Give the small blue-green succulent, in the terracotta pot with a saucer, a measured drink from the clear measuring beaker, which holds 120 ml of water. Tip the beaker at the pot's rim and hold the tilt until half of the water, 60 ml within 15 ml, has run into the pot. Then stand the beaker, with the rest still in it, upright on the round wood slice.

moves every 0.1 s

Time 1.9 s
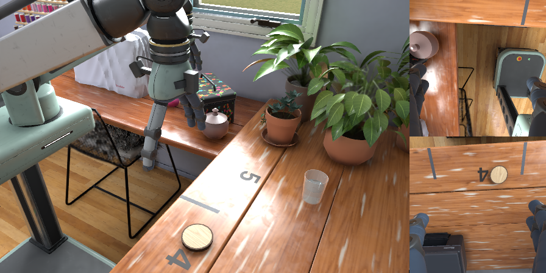C533 R486576371500600500550500587126t500425646i512574647m488574647e463524374 L484590487500600500450500413126t500575645i512426647m488426647e461539482

R500499499 L500499499t500499500i500501500m500501500
L503501498499500499500t500488500i500512500m500512500
L507505495498500497500
L516513490497500494500t500489500i500511500m500511500
L526521484495500490500t500499500i500501500m500501500
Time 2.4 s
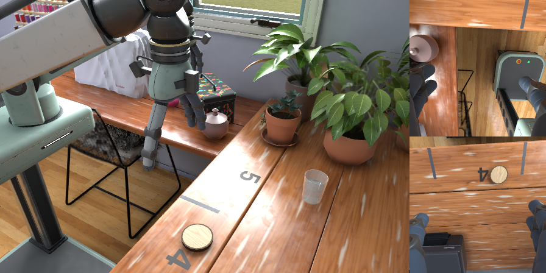C533 R486576371500600500550500587126t500425646i512574647m488574647e463524374 L486592485503600498450500413108t500564646i512438647m488438647e462541482

L535528480493500486500t500490502i500508502m500508502
L541533476491500484500t500501500i500502500m500502500
L544535475490499483500t500499499
L545536474490499482500t500498500i500502500m500502500
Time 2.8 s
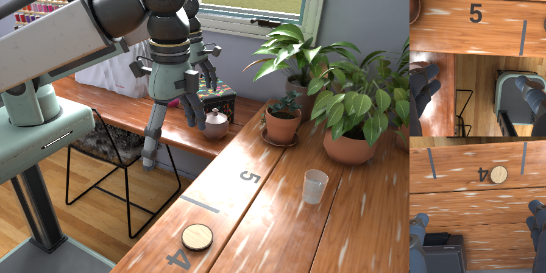C533 R486576371500600500550500587126t500425646i512574647m488574647e463524374 L499602478519598489450500413102t500561646i512442647m488442647e464551480

L546536473490500481500t500485501i500511501m500511501
L546537473490500481500t500496500i500503500m500503500
L546537473490500481500t500504499i500497499m500497499
L546537474490499481500
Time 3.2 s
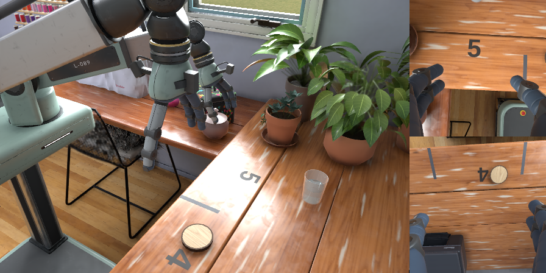C533 R486576371500600500550500587126t500425646i512574647m488574647e463524374 L515615468539590478450500413092t500555647i512446648m488446648e468565478

L546537474490499481500i500494499m500494499
L546537474490500481500
L546538474490500482500
L546538474490500482500
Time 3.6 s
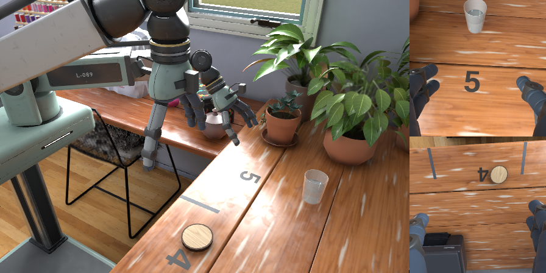C533 R486576371500600500550500587126t500425646i512574647m488574647e463524374 L532628459556577468450500413103t500561646i512440647m488440647e473581475

L546538474490499482500
L547538473490499481500
L547538473490499481500
L546538474490500482500
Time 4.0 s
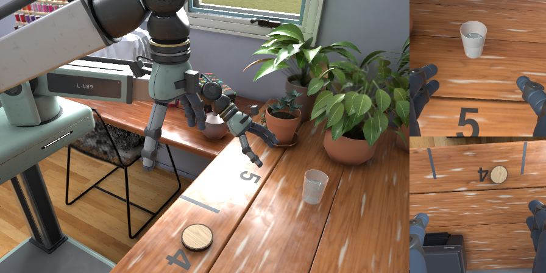C533 R486576371500600500550500587126t500425646i512574647m488574647e463524374 L548640450570559460451500413104t500561646i512440647m488440647e480600472

L541535477491500484500
L535530481493499486500
R499499500 L527523486495499489500
L519515490496499492500
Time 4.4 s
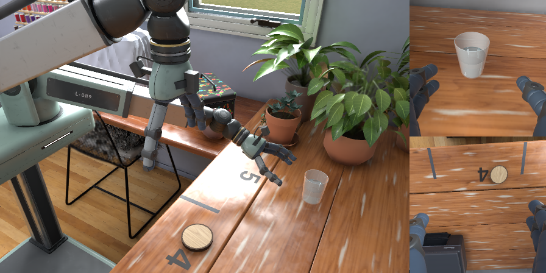C533 R486576371500600500550500587126t500425646i512574647m488574647e463524374 L561651443579543456451500413104t500561646i512440647m488440647e489617468

L511508494
hold
hold
L500499499500500499500
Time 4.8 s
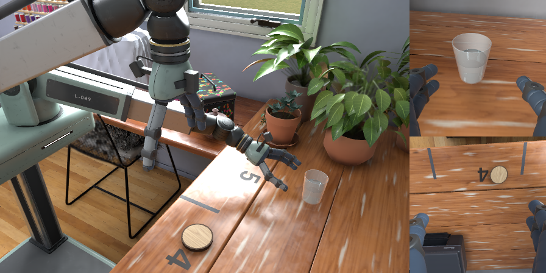C533 R486576371500600500550500587126t500425646i512574647m488574647e463524374 L564653441581539455451500413104t500561646i512440647m488440647e491621468

hold
hold
hold
L503500499t500493500i500507500m500507500
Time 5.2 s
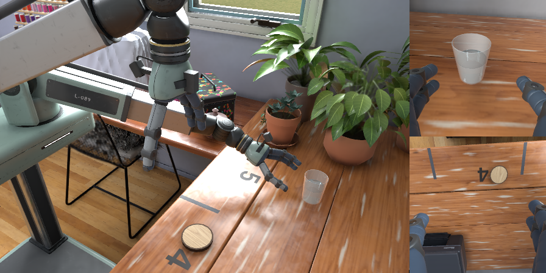C533 R486576371500600500550500587126t500425646i512574647m488574647e463524374 L564653441581538455451500413103t500561646i512440647m488440647e490622467

L507502497i500510500m500510500
L514505494i500505500m500505500
L520508492t500498500i500505500m500505500
L525510490
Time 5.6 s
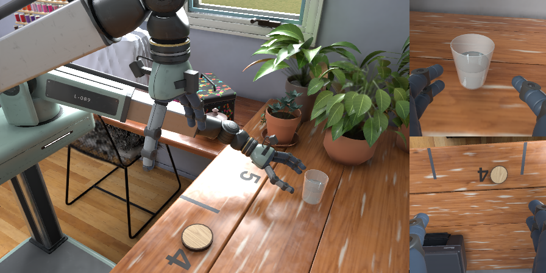C533 R486576371500600500550500587126t500425646i512574647m488574647e463524374 L569655439581538455452500413089t500555646i512448647m488448647e494623466

L527512489t500499500
L526511489t500498500
L524510491t500497500
L518508493t500496500i500504500m500504500
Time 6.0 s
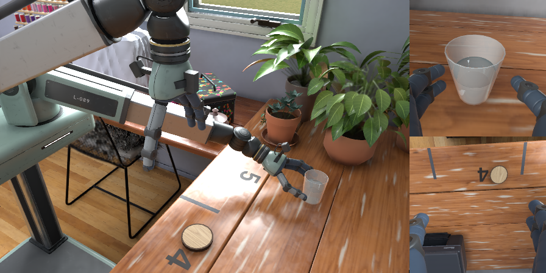C533 R486576371500600500550500587126t500425646i512574647m488574647e463524374 L578659436581538455451500413086t500553646i512450647m488450647e504627463

L513505495t500498500i500501500m500501500
Lt500495500i500504500m500504500
Lt500500499i500499500m500499500
hold
Lt500502500i500498500m500498500
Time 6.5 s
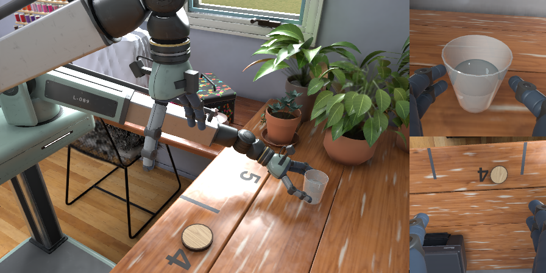C533 R486576371500600500550500587126t500425646i512574647m488574647e463524374 L580660435581538455451500413083t500551646i512451647m488451647e507629462

hold
L500499500
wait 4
L499498499t500487500i500512500m500512500
hold
Li500512500m500512500
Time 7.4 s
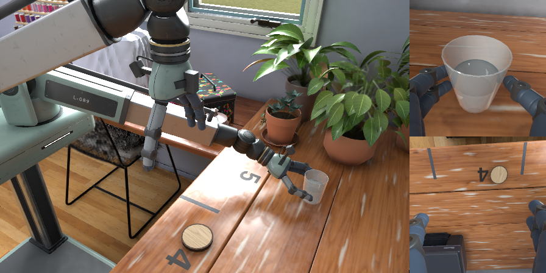C533 R486576371500600500550500587126t500425646i512574647m488574647e463524374 L580660435581538455452500413064t500541646i512460647m488460647e507629462

Lt500495500i500511500m500511500
Lt500497500i500499500m500505500
L500499500t500501500m500505500
Lt500496499i500502499m500501499
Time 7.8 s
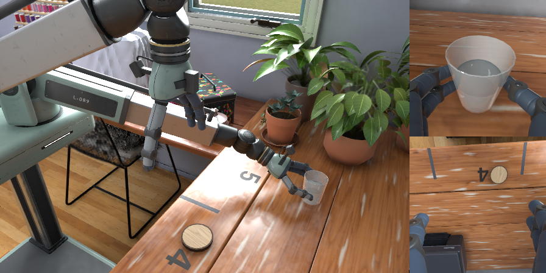C533 R486576371500600500550500587126t500425646i512574647m488574647e463524374 L580660435581538455451500413060t500540646i512461647m488465647e507628462

Lt500489498i500509499m500506499
Lt500483497i500514498m500510498
Lt500484497m500512498
Lt500483497i500513498m500513498
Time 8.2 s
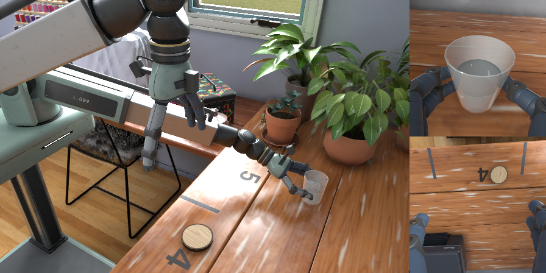C533 R486576371500600500550500587126t500425646i512574647m488574647e463524374 L580660435581538455451500413055t500537645i512464646m488465646e507629462

hold
hold
Li500513498
L499495500
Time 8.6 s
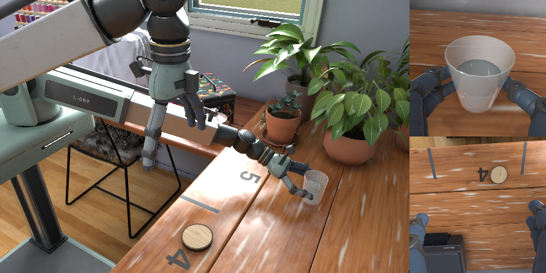C533 R486576371500600500550500587126t500425646i512574647m488574647e463524374 L580660435581538455451500413055t500537645i512464646m488466646e507629462

L498488501
L497476504
L495462507500499500500
L491450513500497500500
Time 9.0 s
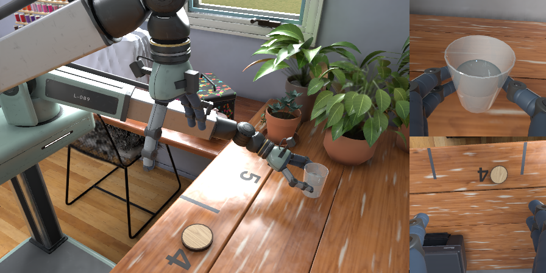C533 R486576371500600500550500587126t500425646i512574647m488574647e463524374 L579652437581538456452500412055t500537645i512464646m488466647e506623463

L487444519499496500500
L482444528498494500500
L477449536497493501500
L472458542497491501500
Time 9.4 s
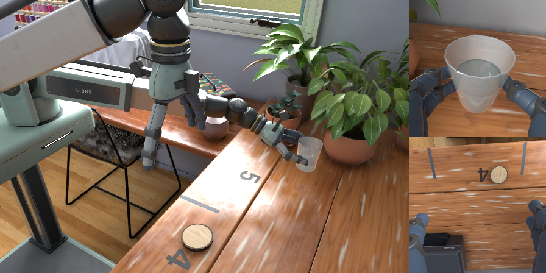C533 R486576371500600500550500587126t500425646i512574647m488574647e463524374 L573635447584538461458498409055t500537645i512464646m488466647e499608468

L469468548496490501500
L466477551496489501500
L465486554496489501500
L467492552496489502500
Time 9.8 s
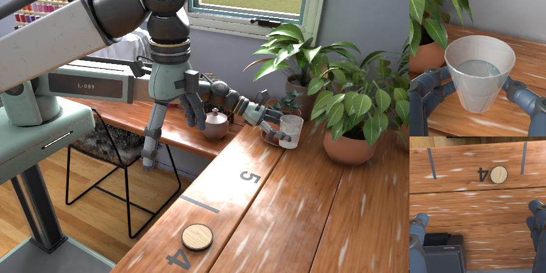C533 R486576371500600500550500587126t500425646i512574647m488574647e463524374 L562627464588538470470493405055t500537645i512464646m488466647e486600478

L471496546496490502500
L477498536497492501500
L483498526498495501500
L489499516499497501500
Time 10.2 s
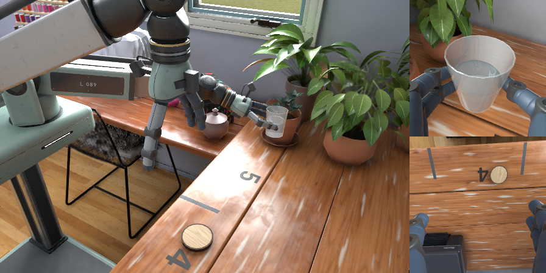C533 R486576371500600500550500587126t500425646i512574647m488574647e463524374 L555627477589538476478489403055t500537645i512464646m488466647e476599485

hold
L498499503500499500500
hold
L499498500
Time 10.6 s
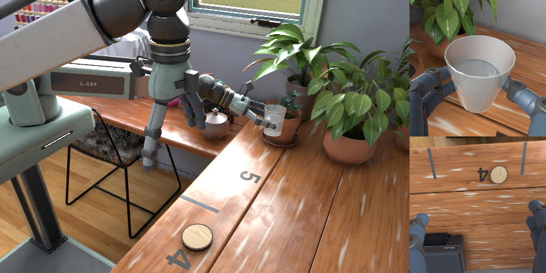C533 R486576371500600500550500587126t500425646i512574647m488574647e463524374 L554627478589538477479489403055t500537645i512464646m488466647e475599487

hold
hold
hold
hold
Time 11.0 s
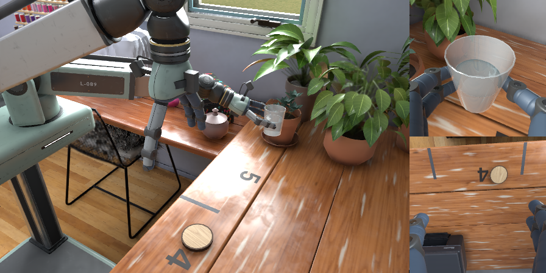C533 R486576371500600500550500587126t500425646i512574647m488574647e463524374 L554627478589538477480489403055t500537645i512464646m488466647e475599487

L499498499
hold
hold
L501498501499499501500
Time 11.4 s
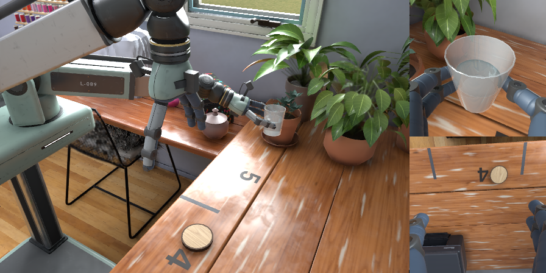C533 R486576371500600500550500587126t500425646i512574647m488574647e463524374 L554627478589538477480489403055t500537645i512464646m488466647e475599486

L503498503497497501500
L506497506494493502500
L508497509491490504500
L510496512488488506500
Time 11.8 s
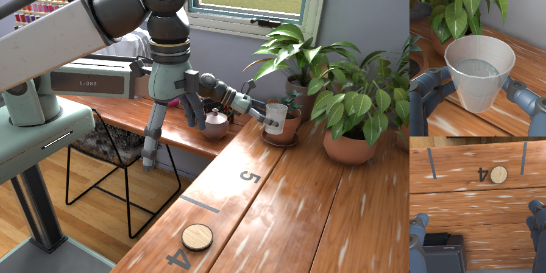C533 R486576371500600500550500587126t500425646i512574647m488574647e463524374 L556627480590540481488481403055t500537645i512464646m488466647e476598486

L511496514486486507500
L512495515486486508500
L513495515486485508500
L513494515486486509500
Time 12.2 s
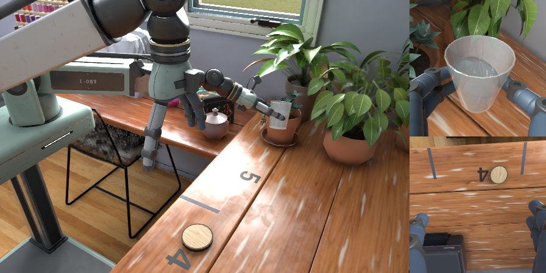C533 R486576371500600500550500587126t500425646i512574647m488574647e463524374 L560626486588546489506465407055t500537645i512464646m488466647e481595487

L512494514485486510500
L511494514484487511500
L511493513484488511500
L509492512484490510500
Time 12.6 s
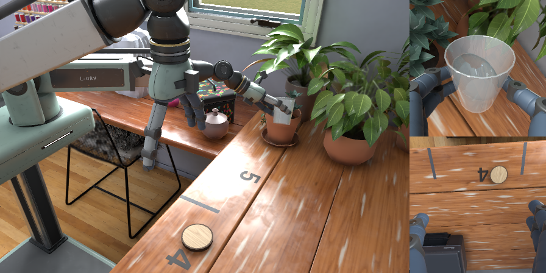C533 R486576371500600500550500587126t500425646i512574647m488574647e463524374 L564624490583555492525451417055t500537645i512464646m488466647e488590489

L508491509483492510500
L504493506481495509500
L502494502479498507500
L500495501479500506500
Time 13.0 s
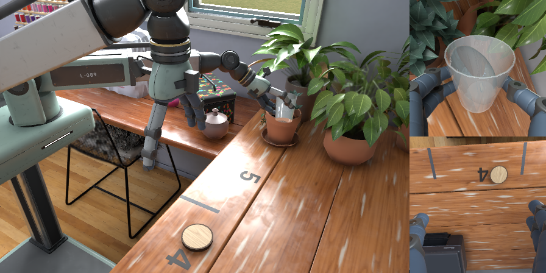C533 R486576371500600500550500587126t500425646i512574647m488574647e463524374 L566623492578561483535436431055t500537645i512464646m488466647e494585495

L500495501480500505500
L500495500482500504500
L500496501484500504500
L500496501487501503500
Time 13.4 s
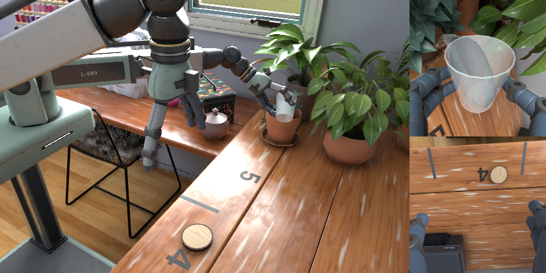C533 R486576371500600500550500587126t500425646i512574647m488574647e463524374 L566622492575560471539426446055t500537645i512464646m488466647e496584502

L500495501489501503500
L499495501491500502500
L499495501493500502500
L499496500494500501500
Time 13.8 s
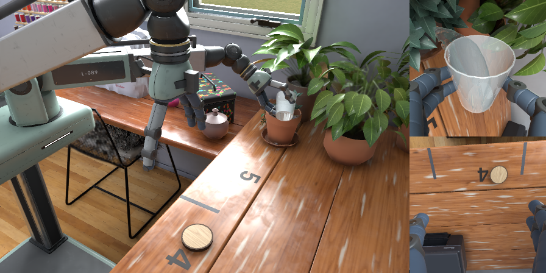C533 R486576371500600500550500587126t500425646i512574647m488574647e463524374 L566621493573559464541421453055t500537645i512464646m488466647e498584506

L500496500496500501500
L500497500496500501500
L500497500
L499497500498500500500
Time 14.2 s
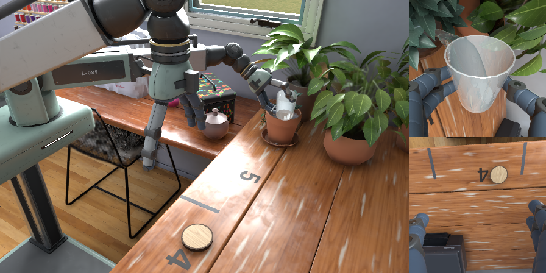C533 R486576371500600500550500587126t500425646i512574647m488574647e463524374 L566620493572558462541420457055t500537645i512464646m488466647e498584508

hold
hold
L500499499501500500500
L499502498507500498500
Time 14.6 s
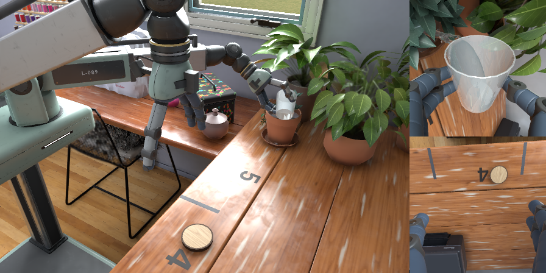C533 R486576371500600500550500587126t500425646i512574647m488574647e463524374 L566620493572558462541420457055t500537645i512464646m488466647e498584508

L499504497513500497500
L498505496519500495500
L499503496522500494500
L499502497523500494500
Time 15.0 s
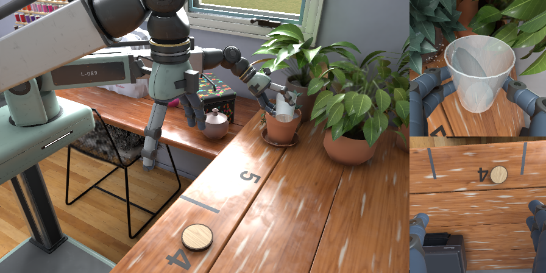C533 R486576371500600500550500587126t500425646i512574647m488574647e463524374 L566622492576560474537429440055t500537645i512464646m488466647e496584502

L499502497524500494500
L499503497523501493500
L498504496523503491500
L497505494521505490500
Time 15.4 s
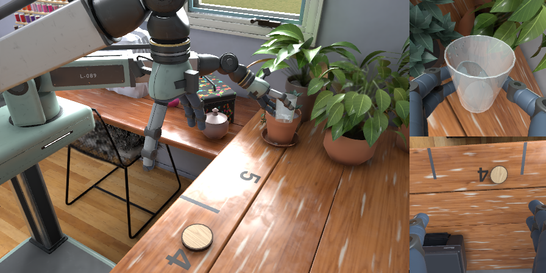C533 R486576371500600500550500587126t500425646i512574647m488574647e463524374 L566624492581558489530444422055t500537645i512464646m488466647e493586493

L496505492520507489500
L496505490519509489500
L495505489518511489500
L495504488517513489500
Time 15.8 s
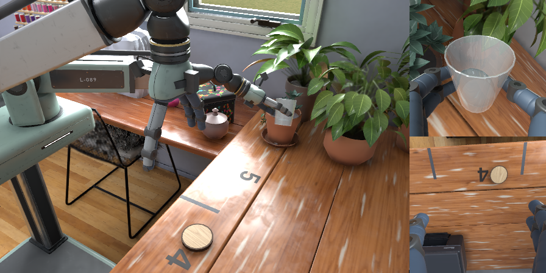C533 R486576371500600500550500587126t500425646i512574647m488574647e463524374 L565625489587549492514460409055t500537645i512464646m488466647e488592488

L495504487517514489500
L495504487517515490500
L495503487517515491500
L495503486516516492500
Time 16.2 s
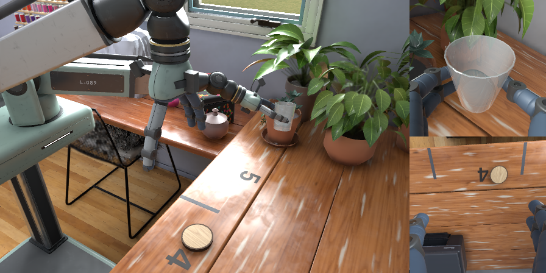C533 R486576371500600500550500587126t500425646i512574647m488574647e463524374 L563627484590541485494478403055t500537645i512464646m488466647e484598488

L495502486516516493500
L496502487515515494500
L496502489513513495500
L497501491510511496500
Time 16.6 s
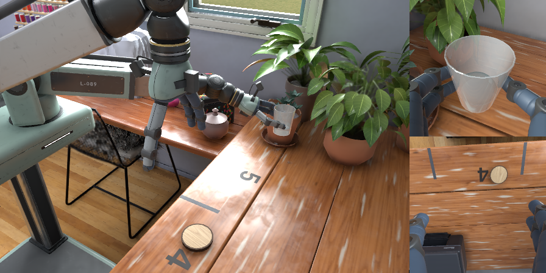C533 R486576371500600500550500587126t500425646i512574647m488574647e463524374 L562628480589538477477495403055t500537645i512464646m488466647e483600488

L498500494507508498500
L499499496
hold
hold
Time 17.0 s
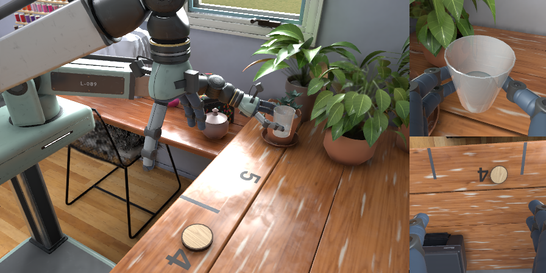C533 R486576371500600500550500587126t500425646i512574647m488574647e463524374 L562628479589538474472500404055t500537645i512464646m488466647e483601489

hold
L495498494500502500500
L489498488500505500500
L479499476500511500500
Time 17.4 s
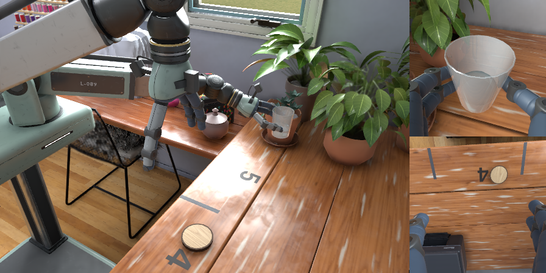C533 R486576371500600500550500587126t500425646i512574647m488574647e463524374 L560628476588538471468500405055t500537645i512464646m488466647e483600488

L471499466500516500500
L465499457500519500500
L461498453500522499500
L459499450500523500500
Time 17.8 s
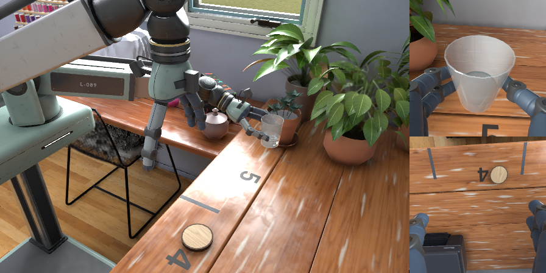C533 R486576371500600500550500587126t500425646i512574647m488574647e463524374 L548628462579538452448500414055t500537645i512464646m488466647e476600486

L458499449500524500500
L458499449500524500500
L458500449500523500500
L459501450500523500500
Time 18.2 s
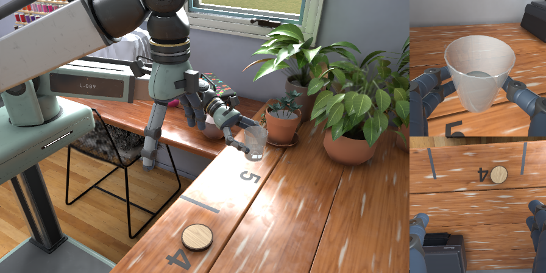C533 R486576371500600500550500587126t500425646i512574647m488574647e463524374 L533629444564538433427501431055t500537645i512464646m488466647e471600481

L459502449500523500500
L460503450499523500500
L460505450499523500500
L461507451500523500500
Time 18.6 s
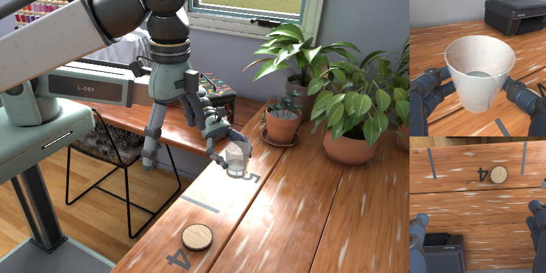C533 R486576371500600500550500587126t500425646i512574647m488574647e463524374 L519630427544538418412500453055t500537645i512464646m488466647e468601475

L462510451500523500500
L462514452500522501500
L463518453500521501500
L465523456500520500500
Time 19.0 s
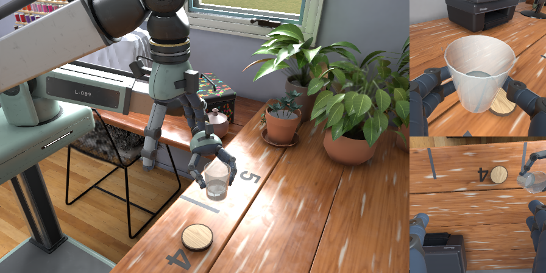C533 R486576371500600500550500587126t500425646i512574647m488574647e463524374 L506635411522538410403500476055t500537645i512464646m488466647e468605466

L468529459500519500500
L472537464500516500500
L477542471500514500500
L484541480500509500500
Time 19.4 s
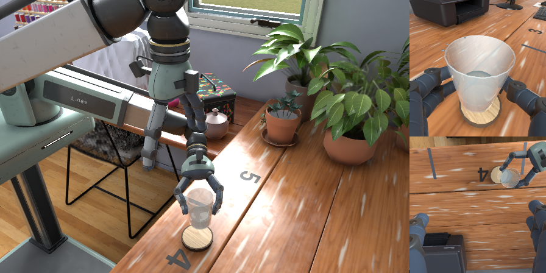C533 R486576371500600500550500587126t500425646i512574647m488574647e463524374 L497646400506538408400500493055t500537645i512464646m488466647e469615457

L490535488500506500500
L495524494
L498515498
L500507500
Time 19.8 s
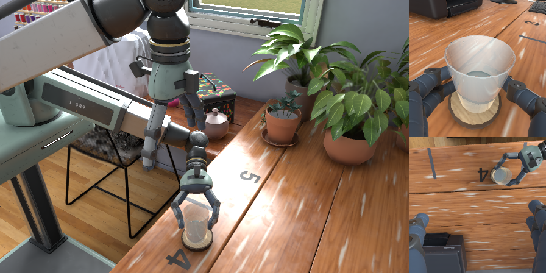C533 R486576371500600500550500587126t500425646i512574647m488574647e463524374 L494657397501538407400500499055t500537645i512464646m488466647e470623455

hold
hold
hold
hold
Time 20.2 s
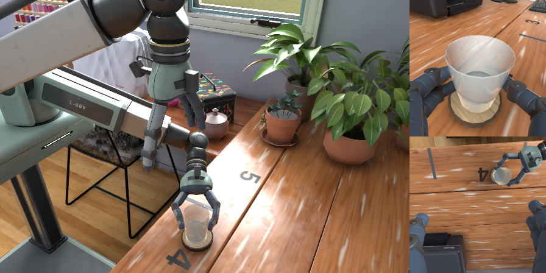C533 R486576371500600500550500587126t500425646i512574647m488574647e463524374 L494657397501538408400500499055t500537645i512464646m488466647e471624455

hold
hold
hold
hold
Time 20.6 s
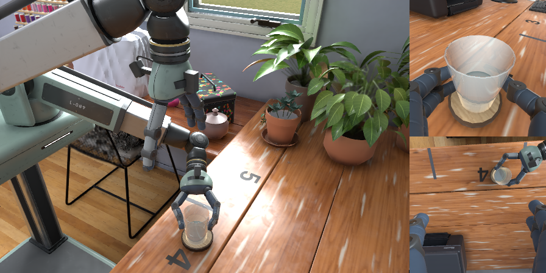C533 R486576371500600500550500587126t500425646i512574647m488574647e463524374 L494657397501538408400500499055t500537645i512464646m488466647e471624455

Lt500492499i500507499m500507499
Lt500499500i500501500m500501500
Lt500502500i500498500m500498500
Lt500504500i500495500m500495500
